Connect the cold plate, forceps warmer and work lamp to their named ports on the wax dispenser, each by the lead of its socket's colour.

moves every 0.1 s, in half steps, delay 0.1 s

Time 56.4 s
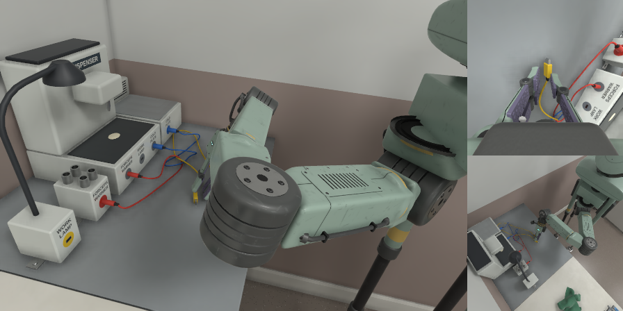C532 R488616399453588493413452485020e507555314

R490506500
R488506498
R490506500
R491506498
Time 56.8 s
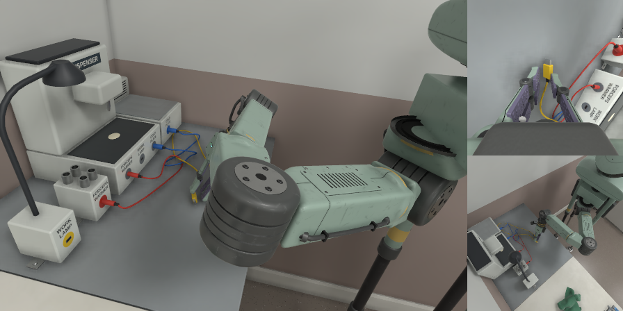C532 R487617399452587492414451485020e506556314

R493508499
R493508499
R494508501501500493500
R496508499500500490500
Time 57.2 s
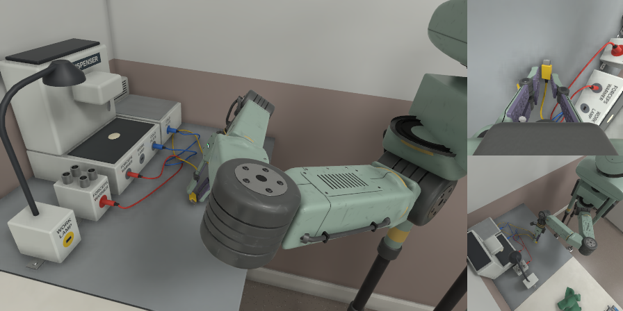C532 R485617398451587492414451485020e507556313

R496506499502500488500
R493504499503500484500
R493504499504500480496
R496502499504500485500
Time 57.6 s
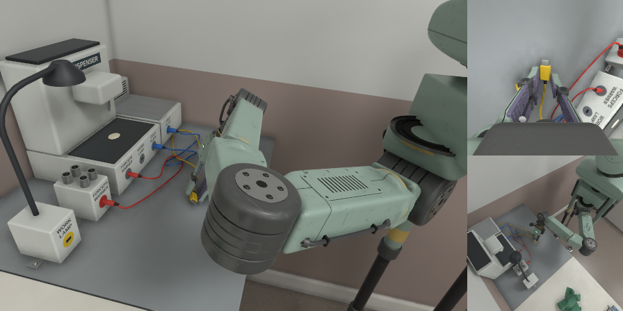C532 R484618398458591493411458485020e507557312

R497502500
hold
R498502499501500496500
R493504499502500478500
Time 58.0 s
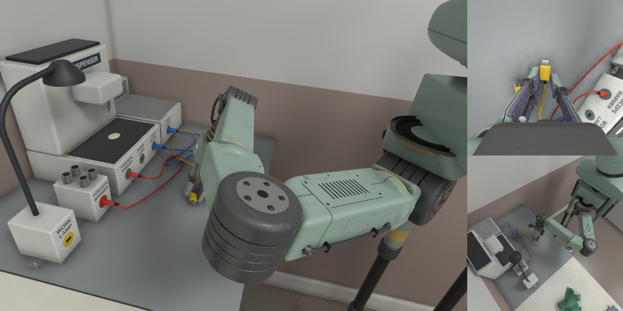C532 R483618398464593495408464484019e507559311

R488508498506500461500
R484510497508502449500
R486510499508502452500e492542504
R490508500507500469500e493532505
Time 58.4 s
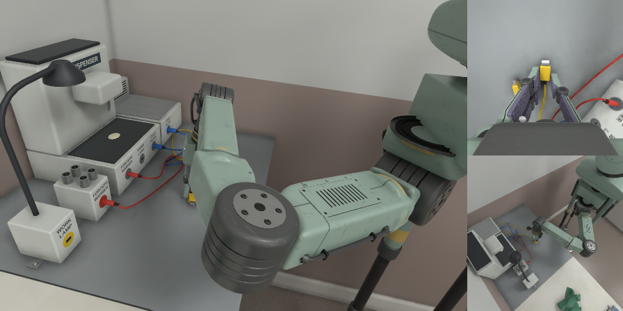C532 R482619398487599498402486484018e507563311

R496504499502500488491e496514505
R498504499500500500491
R498504499499500502491
hold
